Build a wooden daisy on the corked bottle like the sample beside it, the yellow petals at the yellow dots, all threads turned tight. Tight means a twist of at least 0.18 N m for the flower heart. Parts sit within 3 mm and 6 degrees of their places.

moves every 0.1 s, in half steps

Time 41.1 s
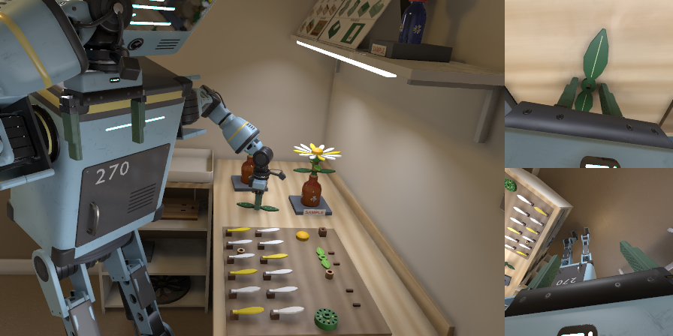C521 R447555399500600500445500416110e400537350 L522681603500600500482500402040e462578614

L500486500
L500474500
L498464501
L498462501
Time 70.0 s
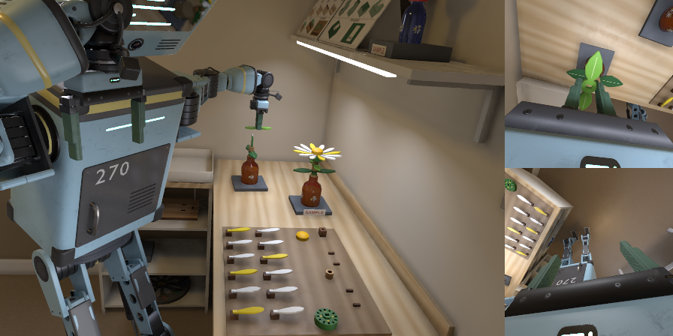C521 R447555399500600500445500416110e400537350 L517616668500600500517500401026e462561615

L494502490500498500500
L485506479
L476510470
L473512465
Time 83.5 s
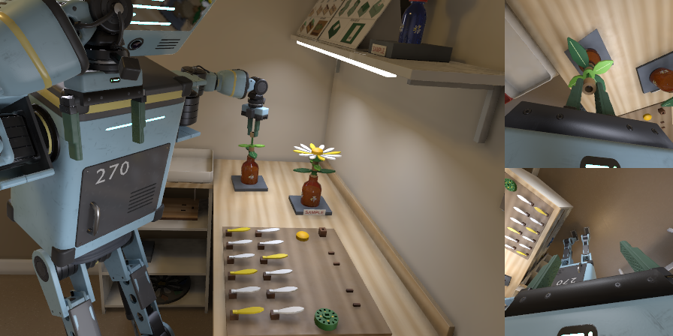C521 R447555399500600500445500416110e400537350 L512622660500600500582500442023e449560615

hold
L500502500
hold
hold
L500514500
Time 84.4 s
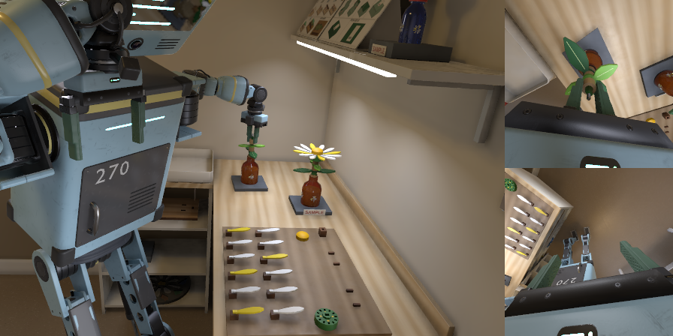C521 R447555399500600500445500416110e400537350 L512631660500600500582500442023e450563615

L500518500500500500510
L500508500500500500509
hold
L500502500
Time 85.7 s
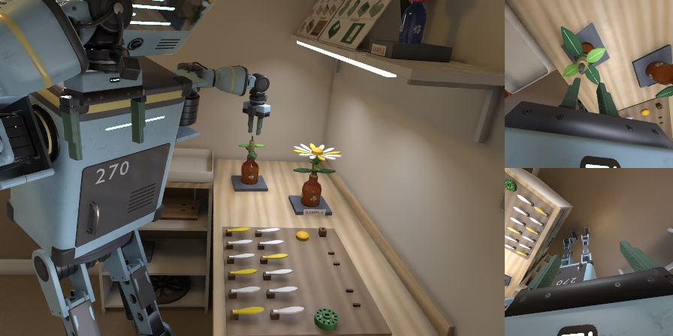C521 R447555399500600500445500416110e400537350 L514617651500600500581500441032e446556614

L532494377500506500540e482494497
L533504374500506500534e495496499
L533510374498506501500e505498501
L533514374498506501500e517500502
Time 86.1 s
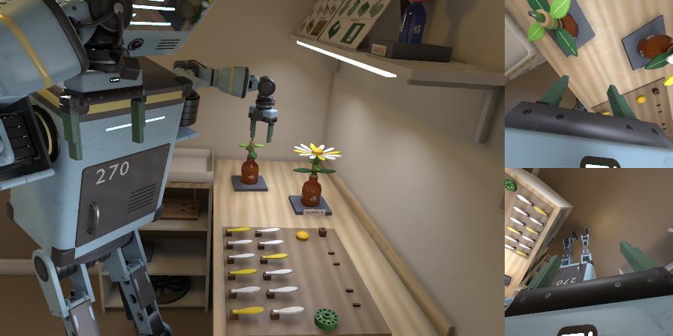C521 R447555399500600500445500416110e400537350 L520616624500600501578501438073e444555614

L534518376497506499500e527502503
L533520374499506498500e539504503
L532520377500506500500e550506506
L532524377498506501500e562508503
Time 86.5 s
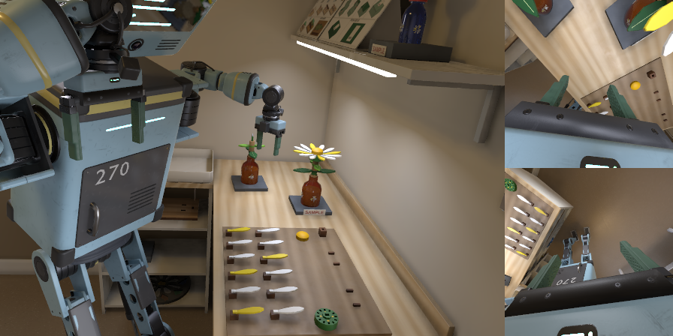C521 R447555399500600500445500416110e400537350 L527620598500600501575501434073e452556614

L532526377497506499500e573510499
L531528380500508500500e583512495
L533526379500508500500e593516492
L533528379500506500500e601518482
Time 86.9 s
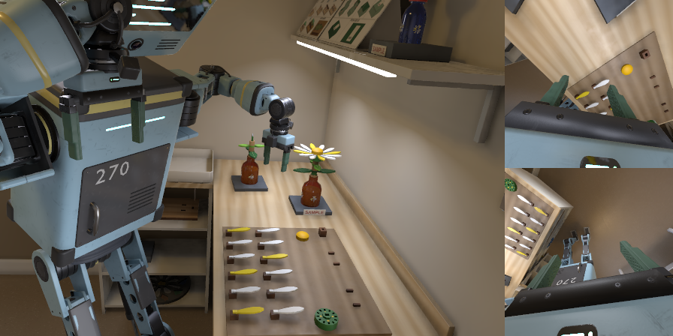C521 R447555399500600500445500416110e400537350 L533626571500600501572501430073e470558613

L533530379499506498500e607520472
L531532380499506498500e607524465
L531530380499506498500e610526454
L531534382500506500500
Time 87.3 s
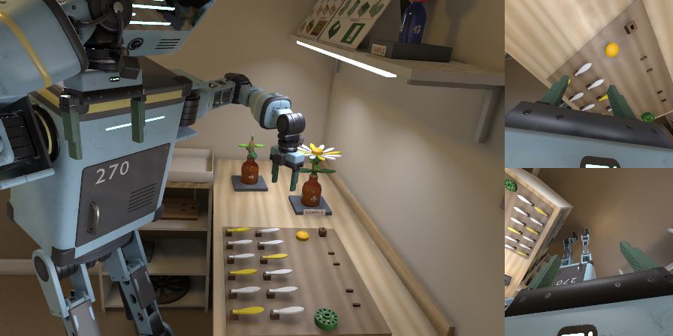C521 R447555399500600500445500416110e400537350 L539631548500600500569500428073e493563605

L531534380500506500500
L532534381500506500500
L532534381499506498500
L531536380497506499500
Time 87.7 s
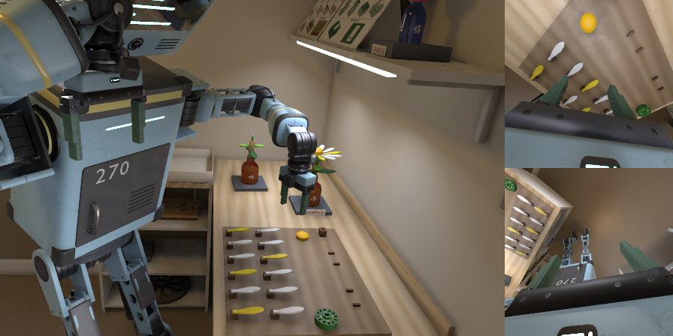C521 R447555399500600500445500416110e400537350 L546640519500600501566501424073e515570588

L531536380497506499500
L531536380500508500500
L531536382e558528389
L532538381499506498500e549526386
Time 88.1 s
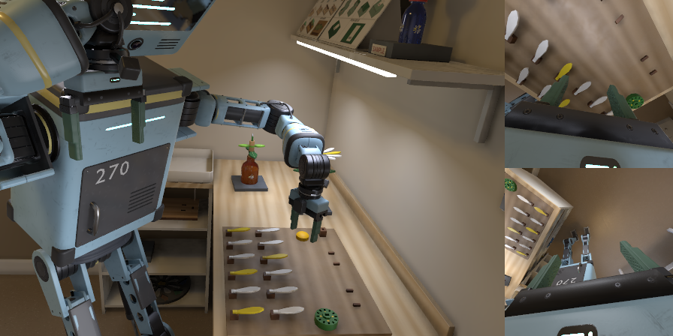C521 R447555399500600500445500416110e400537350 L552648493499600501562501422073e529578565

L532538381499508498500e536528384
L531538382499508498500e525528381
L531540382499506498500
L532542381499506498500
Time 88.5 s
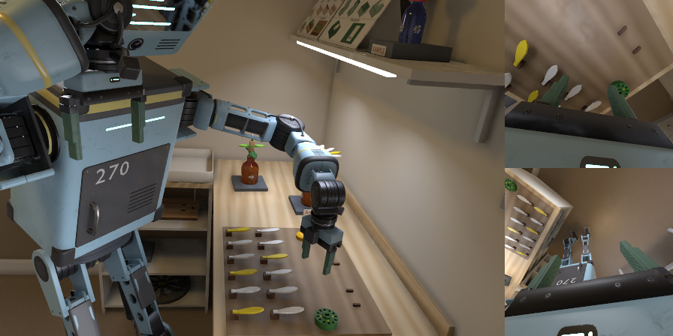C521 R447555399500600500445500416110e400537350 L558656467500600500558500419073e535584539

L532538384499506498500
L529538395500506500500
L522542422
L514542452499502498500
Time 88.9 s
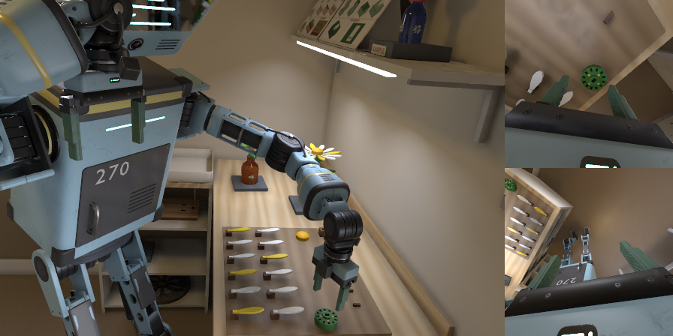C521 R447555399500600500445500416110e400537350 L563664445499600501555501417073e531590512

L508532479
L504518495
hold
L501502502
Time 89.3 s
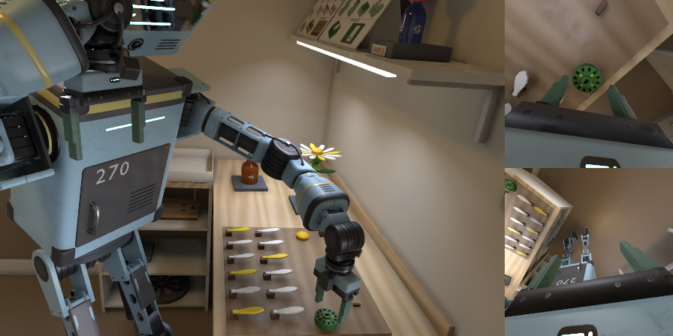C521 R447555399500600500445500416110e400537350 L564669442500600500555500416073e529592508

hold
hold
hold
L497512502
L495524503
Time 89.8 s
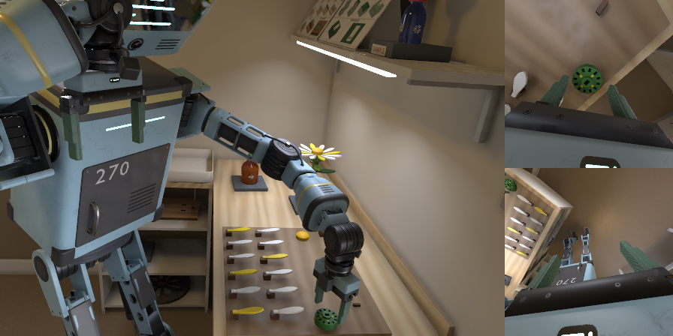C521 R447555399500600500445500416110e400537350 L564671443500600500555500416073e529593508

L495534503
L497536502
L498530501
L500518500
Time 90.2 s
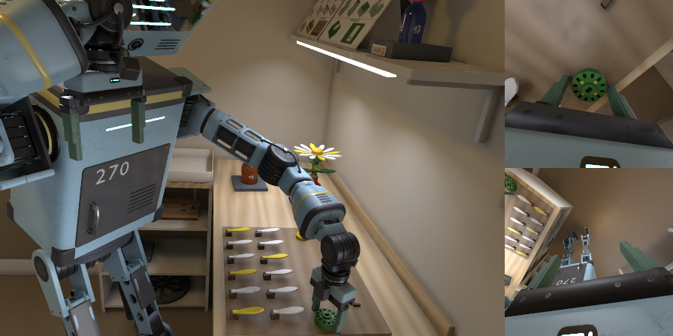C521 R447555399500600500445500416110e400537350 L563677443500600500555500416073e527597506

hold
L500502500
L500500500500500500475e503494501
Le503492501
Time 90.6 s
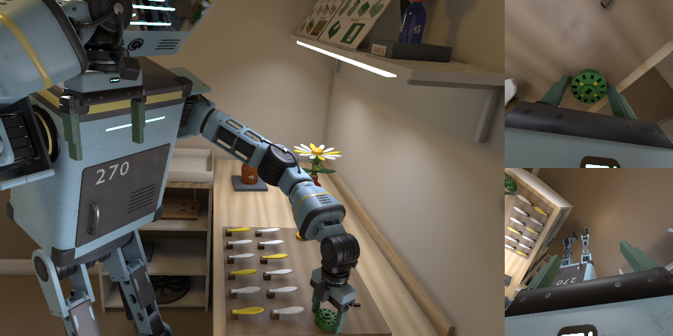C521 R447555399500600500445500416110e400537350 L563678443500600500555500416073e527597506

hold
hold
hold
hold
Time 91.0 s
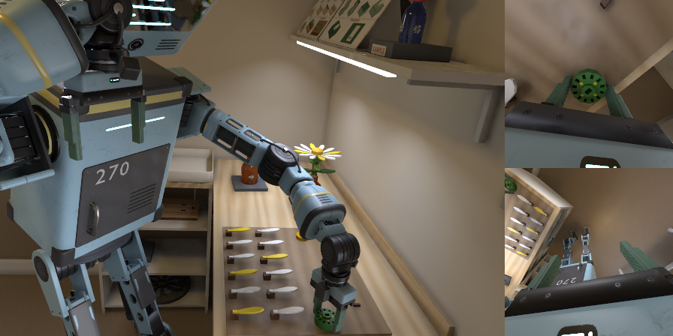C521 R447555399500600500445500416110e400537350 L563678443500600500555500416059e527596506

hold
hold
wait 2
L499480503
L498458508500502500500
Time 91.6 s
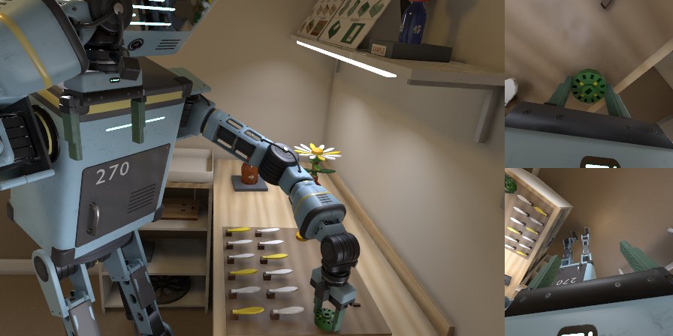C521 R447555399500600500445500416110e400537350 L563677443500600500555500416058e527595507

L493436532500508500500
L486426559500514500500
L482424585498520501500
L478426601499522503500e518452622
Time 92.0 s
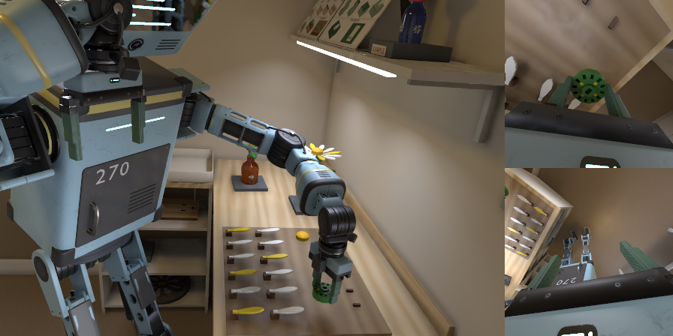C521 R447555399500600500445500416110e400537350 L561662454501600499546499411058e534588525

L474434610501524502500e507454623
L473438613501524502500e496458623
L471446617502526503500
L472446618501526502500
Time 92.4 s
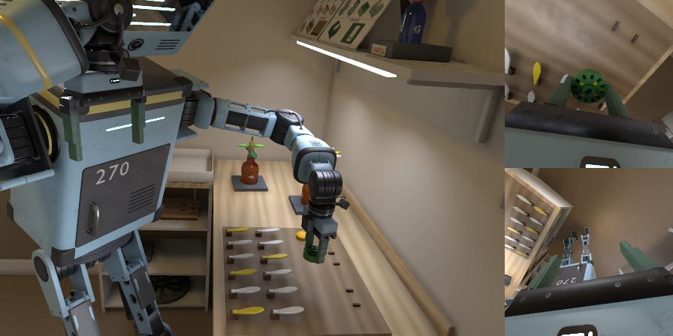C521 R447555399500600500445500416110e400538350 L556648478501600500530500405058e534579551

L471450621501526502500
L471454621501524502500
L471458621501524502500
L471460621501526502500
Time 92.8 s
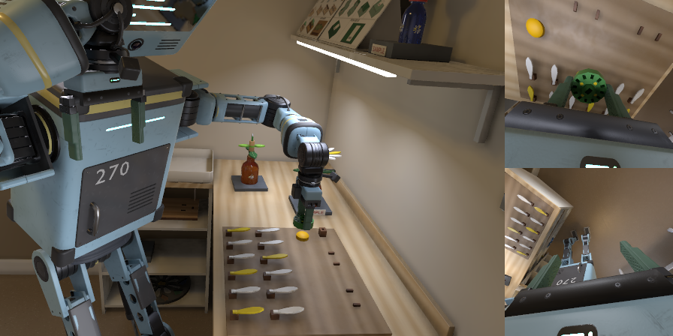C521 R447555399500600500445500416110e400537350 L550639504501600500512500401058e524572576

L471462624501526502500
L471466624499524503500
L471468624499524503500
L472470623501524502500
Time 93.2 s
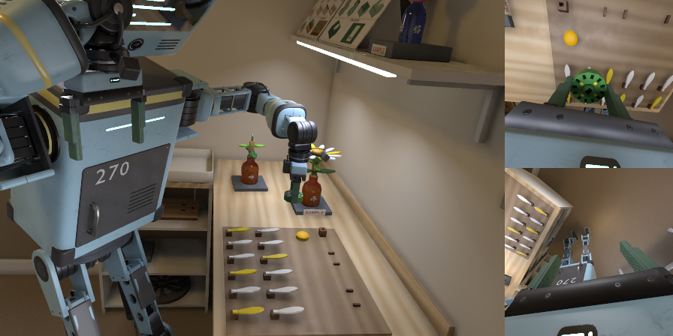C521 R447555399500600500445500416110e400537350 L545631531500600499493499400058e505566597

L471470624500524500500e394480564
L471472624500524500500
L471476624501524502500
L471476624501524502500
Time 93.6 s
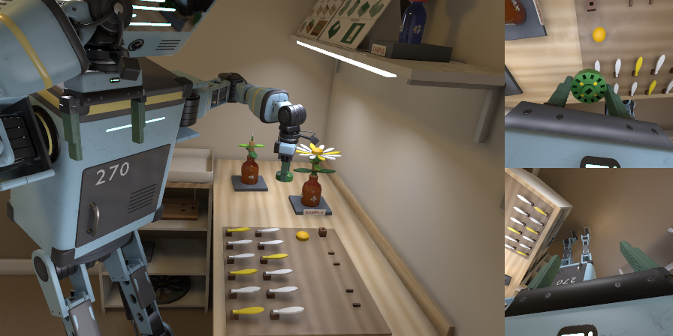C521 R447555399500600500445500416110e400538350 L539625558500600500476500403058e482562610

L472476623500526500500e401490525
L472478626500526500500e406496518
L472480626501524502500e417494512
L471482624501524502500e429494505
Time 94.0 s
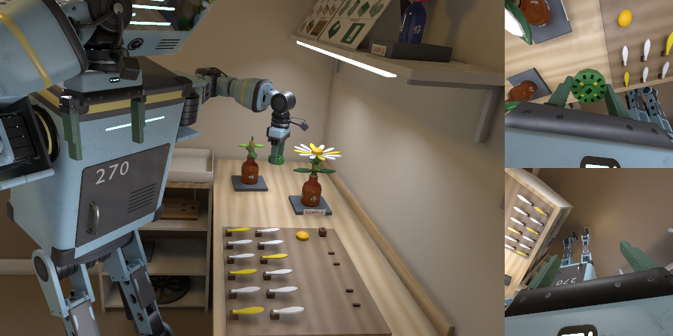C521 R447555399500600500445500416110e400537350 L533621585500600500459500409058e462560614

L472480623500524500500e438496501
L473482625500524500500e446496499
L472482626500526500500e460496498
L472484626500526500500e471498498
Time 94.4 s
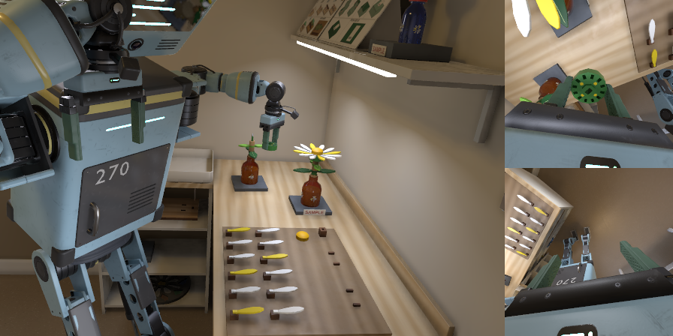C521 R447555399500600500445500416110e400537350 L527617612500600499443499418058e450559615

L473484627502524499500e481500499
L472486626502524499500e493500500
L474486617501522502500e504498500
L478488608501522502500
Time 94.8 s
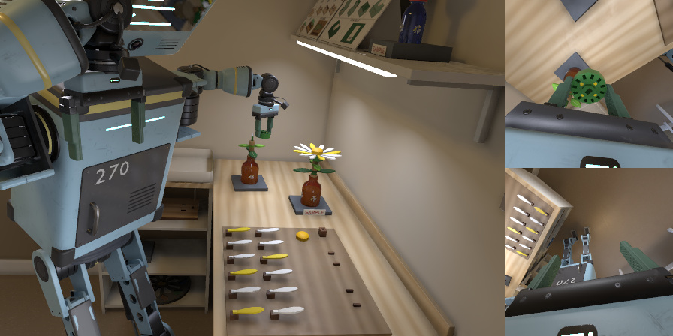C521 R447555399500600500445500416110e400538350 L521613639500600499430499429058e448559615

L483496589502518499500
L486506566502514499500
L494510538
L499512514
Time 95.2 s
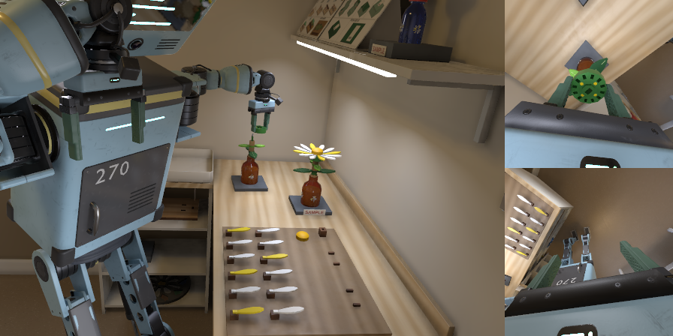C521 R447555399500600500445500416110e400537350 L518614654500600499423500436058e451560615

L501508502
hold
hold
hold
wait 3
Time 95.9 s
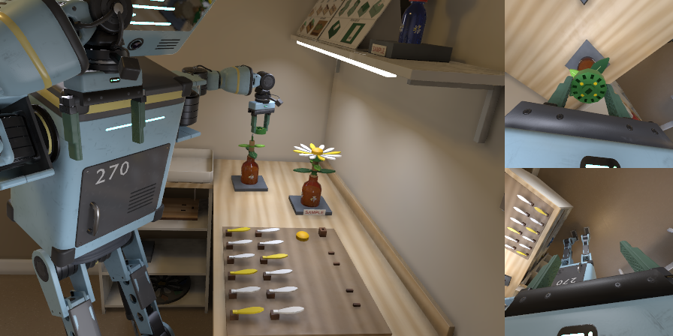C521 R447555399500600500445500416110e400537350 L519615654500600500423500436058e451560615

L488504512
L475510524
L467514531
L468518528
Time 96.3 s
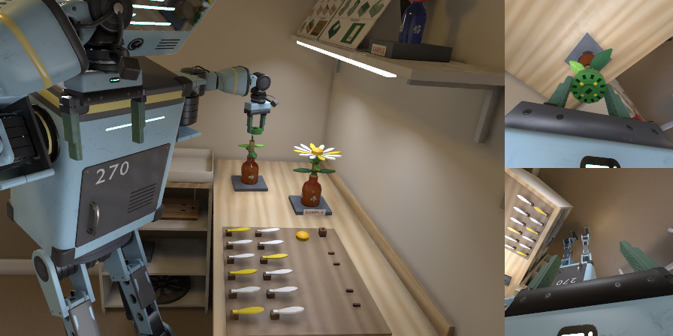C521 R447555399500600500445500416110e400537350 L513617659500600500423500436058e450561615

L481522518
L494524506
L500522500
L500516500
